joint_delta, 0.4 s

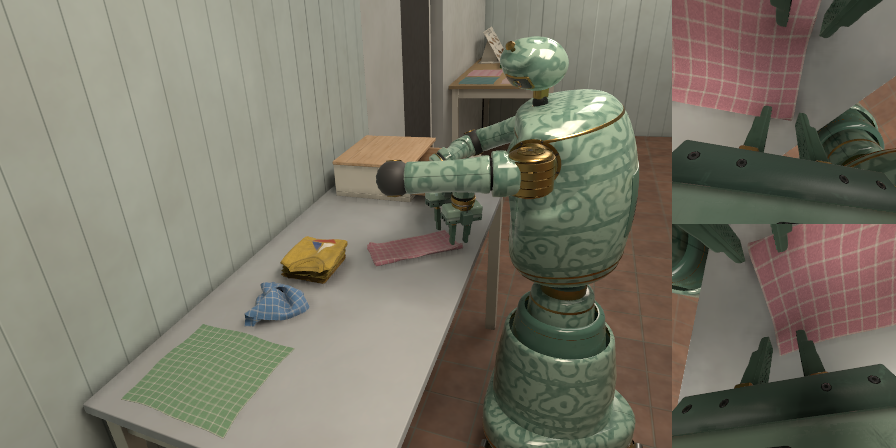R joints 74 29 -82 121 105 -110 -3, 369 -56 815, -5 12 -99, 79 61 3, 32. L joints 100 14 -112 133 91 -88 96, 304 26 815, 10 -7 -99, -79 -61 -3, 32. Torso joints 249. Base. Camera -20 1388 1558, 43 -79 -43, -89 -44 -9

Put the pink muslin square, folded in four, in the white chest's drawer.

R497500499502493501497500 L498500500498497501497500 B500500500
